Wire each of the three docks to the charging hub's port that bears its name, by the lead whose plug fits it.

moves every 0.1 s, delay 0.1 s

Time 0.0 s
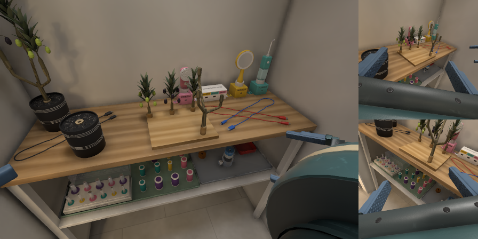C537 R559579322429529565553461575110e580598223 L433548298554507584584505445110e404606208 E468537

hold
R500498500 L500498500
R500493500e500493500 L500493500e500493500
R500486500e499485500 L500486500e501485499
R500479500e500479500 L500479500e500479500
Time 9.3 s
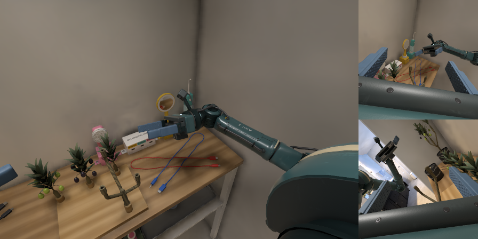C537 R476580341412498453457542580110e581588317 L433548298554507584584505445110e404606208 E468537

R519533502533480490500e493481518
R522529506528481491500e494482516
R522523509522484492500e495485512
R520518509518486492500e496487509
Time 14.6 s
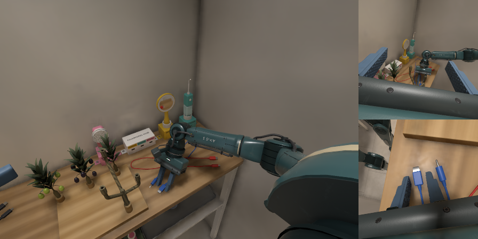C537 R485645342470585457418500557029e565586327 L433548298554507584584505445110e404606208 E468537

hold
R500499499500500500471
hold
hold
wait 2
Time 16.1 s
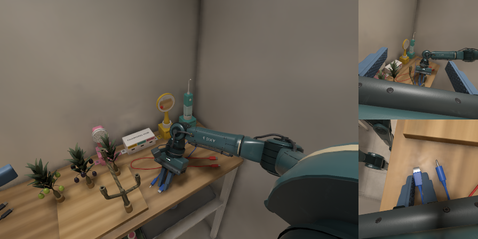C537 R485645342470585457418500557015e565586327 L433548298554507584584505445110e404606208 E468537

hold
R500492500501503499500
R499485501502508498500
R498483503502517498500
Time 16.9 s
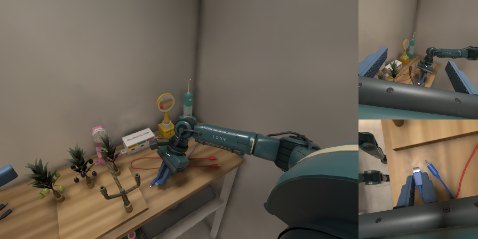C537 R483636344459587474446500584015e573583325 L433548298554507584584505445110e404606208 E468537

R492485509500531498500
R490487512500531498500
R489489514500531499500
R487493517500531500500
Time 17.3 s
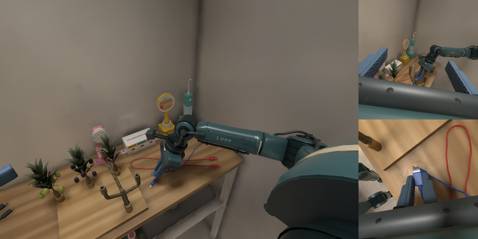C537 R480630348454588494488500599015e577582325 L433548298554507584584505445110e404606208 E468537

R486496519500531500500
R487500521501531501500
R487503522501532502500
R489506521502531504500
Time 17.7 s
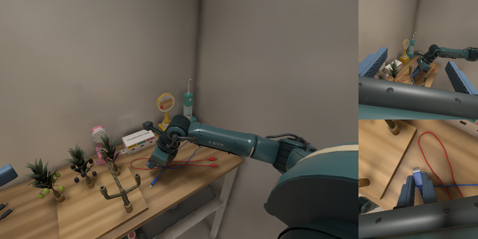C537 R474629356455588516532500595015e572585325 L433548298554507584584505445110e404606208 E468537

R489508522503531504500
R491509522504530505500
R492511522505530505500
R493515523506523505500
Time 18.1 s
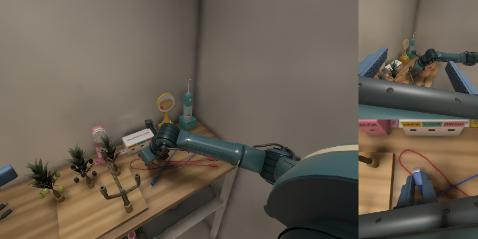C537 R470632366461584538570500571015e565591323 L433548298554507584584505445110e404606208 E468537

R492517524507515505500
R493516521506507504500
R494513516504502503500
R497507509503500502500
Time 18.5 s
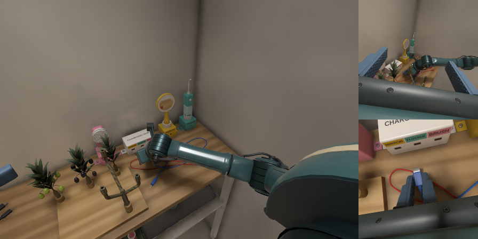C537 R467639375465578552583500557015e558596320 L433548298554507584584505445110e404606208 E468537

R499502503
hold
hold
hold
R500500502
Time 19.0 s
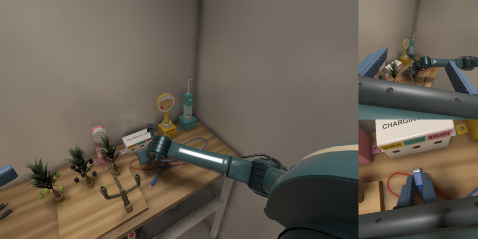C537 R466640376463576553582500557015e557597319 L433548298554507584584505445110e404606208 E468537

R499500504500501500500
R498500505
R497499505
R498499506500501500500
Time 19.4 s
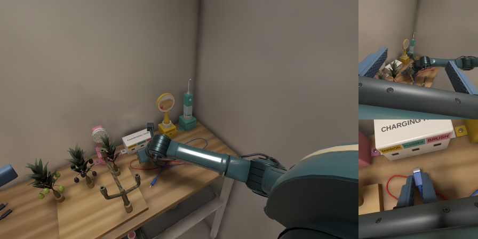C537 R465640378464576554583500556015e556597320 L433548298554507584584505445110e404606208 E468537

R498500506
R498500505
R497500505
R498499506500501500500
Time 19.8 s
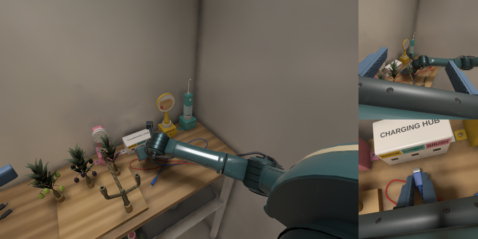C537 R465640380464576554583500555015e554597320 L433548298554507584584505445110e404606208 E468537

R498499506
R498500506
R498500505500501500500
R497500505
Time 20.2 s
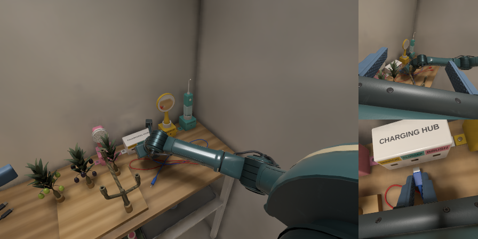C537 R464640383465576554584500554015e552596321 L433548298554507584584505445110e404606208 E468537

R497500505
R497500505
R497500504
R498500504
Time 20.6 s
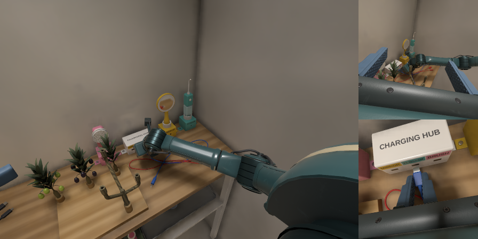C537 R462640385465576555584500554015e550596322 L433548298554507584584505445110e404606208 E468537

R498500503
R498500502
R498500502
R498500503
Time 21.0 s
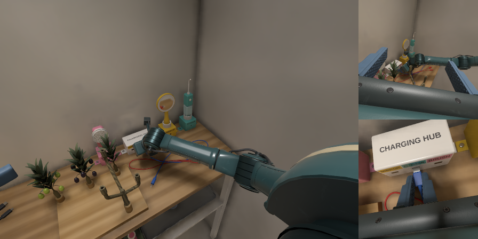C537 R462640386466577554584500554015e549595322 L433548298554507584584505445110e404606208 E468537

R498499503
R498499504
R497500506
R496500508
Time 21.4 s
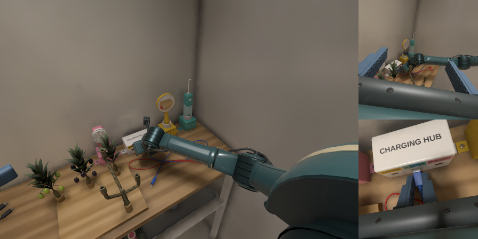C537 R461640387466577554584500554015e548595323 L433548298554507584584505445110e404606208 E468537

R494500510501500501500
R493500511
R499501502501500501500
hold
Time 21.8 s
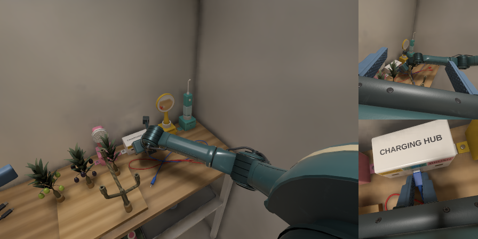C537 R460640388466578553584500554015e546594324 L433548298554507584584505445110e404606209 E468537

hold
hold
hold
hold
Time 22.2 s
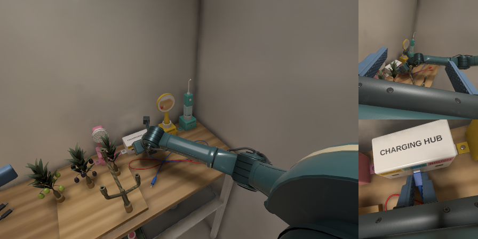C537 R461640387466577554584500554015e547595323 L433548298554507584584505445110e404606208 E468537

R501500498501500501500
R502500497
hold
hold
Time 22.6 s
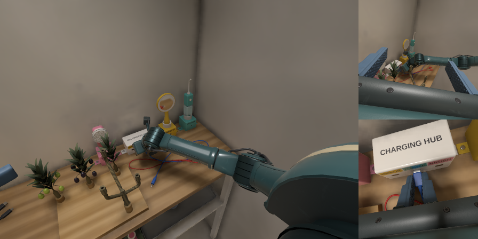C537 R461640387465576555584500554015e548595322 L433548298554507584584505445110e404606208 E468537

hold
R501499499
R499499501
R498499503
R497499505
R496500507
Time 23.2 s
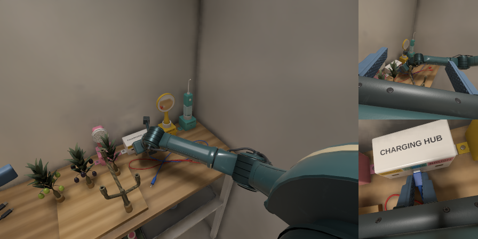C537 R461640387465577554584500554015e547595323 L433548298554507584584505445110e404606208 E468537

R495500509
R494500511
R492500513
R491500515
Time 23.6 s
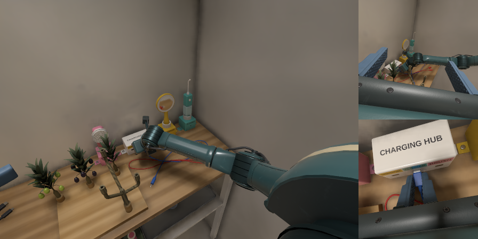C537 R460640388466578553584500554015e546594324 L433548298554507584584505445110e404606209 E468537

R491500515
R491500515
R490500517
R489500518
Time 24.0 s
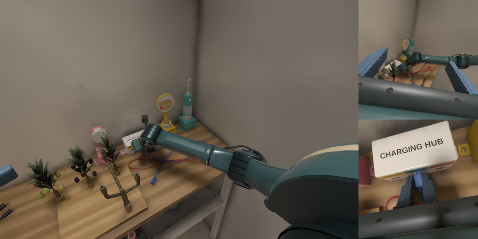C537 R459640390467579552584500554016e544594325 L432548298554506584584506445110e403606209 E468537

R499503502500500500500
hold
hold
hold
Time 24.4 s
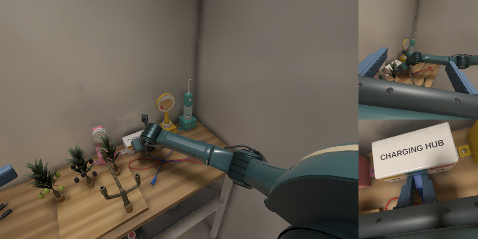C537 R460640389467579552584500554015e545594324 L433548298554507584584505445110e404606208 E468537

hold
hold
R499503501
R500503500
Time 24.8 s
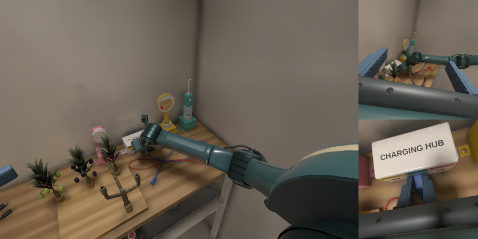C537 R460640389467579552584499554015e544594324 L433548298554507584584505445110e404606208 E468537

hold
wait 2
R500500500500500500500
hold
hold
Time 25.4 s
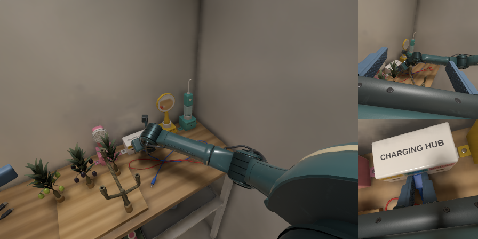C537 R460640389467579552584500554015e545594324 L433548298554507584584505445110e404606208 E468537

hold
R500500500500500500512
hold
hold
hold
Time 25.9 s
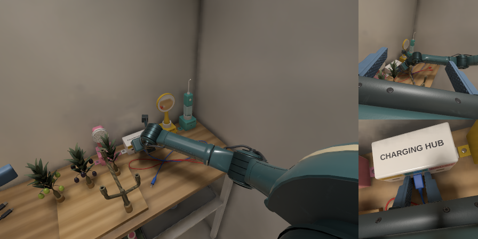C537 R460640389467579552584500554027e545594324 L433548298554507584584505445110e404606208 E468537

R500499499500498500500
R501495496499494500500
R502491493499487500515
R503487490499479499500
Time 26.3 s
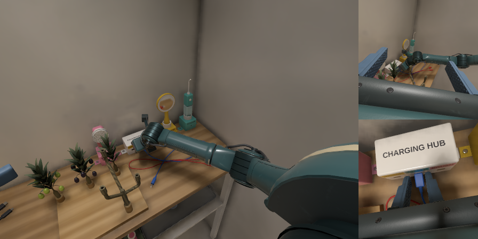C537 R460639388464579549581500559027e546593324 L433548298554507584584505445110e404606208 E468537

R503487488499472499500
R504488485499469500500
R505490484499469500500
R506492482499469499500
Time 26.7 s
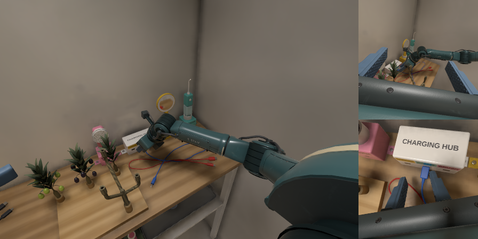C537 R462634382448580531552500586042e555588327 L433548298554507584584505445110e404606208 E468537

R507494481499469499500
R507496480499469499500
R508498480499469500500
R508499480500469500500
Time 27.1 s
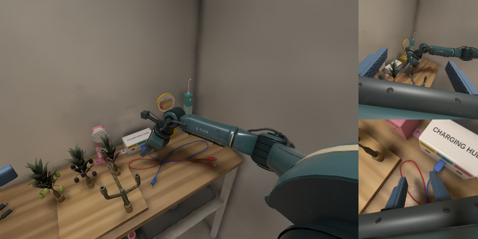C537 R465631374442581505509500600042e560584329 L433548298554507584584505445110e404606208 E468537

R508500480500469500500
R508501480500469499500
R509503480500469499500
R509503480500469499500
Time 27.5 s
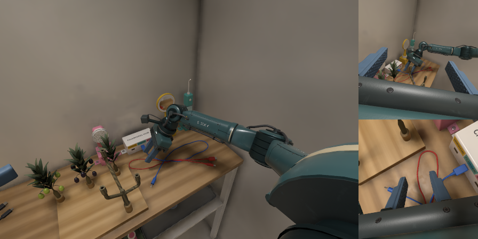C537 R468632366446581480465501594042e559582331 L433548298554507584584505445110e404606208 E468537

R509504481500470500500
R509505481500470500500
R510507482500469499500
R509508483501469499500
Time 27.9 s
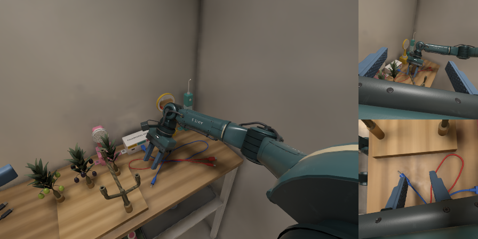C537 R472634358460582459429501570042e553581332 L433548298554507584584505445110e404606208 E468537

R508509485501470500500
R507510489501474500500
R505510492500479500500
R504510495500486500500
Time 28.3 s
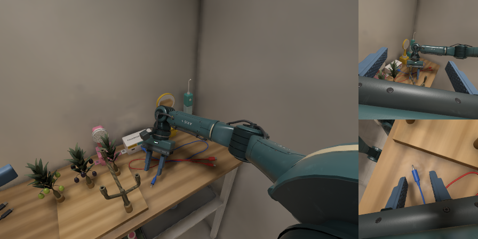C537 R476637352480583447407500536042e545580333 L433548298554507584584505445110e404606208 E468537

R502508497500492500500
R501505499
hold
hold
